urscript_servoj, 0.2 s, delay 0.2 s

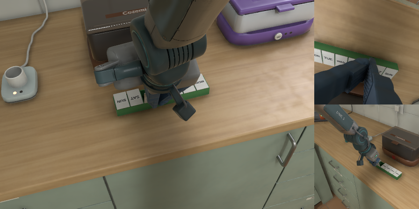R joints -4 53 94 -8 9 11, 720 43 65, 41 1 -91, -1 100 0, 0. Torso joints 303. Camera 308 122 547, 63 -12 -77, -25 -97 -5
servoj([-0.0700, 0.9184, 1.6373, -0.1400, 0.1657, 0.1910])
rq_move(255)
set_torso([0.303])

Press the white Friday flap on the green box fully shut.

servoj([-0.0676, 0.9647, 1.5285, -0.0933, 0.2256, 0.1408])
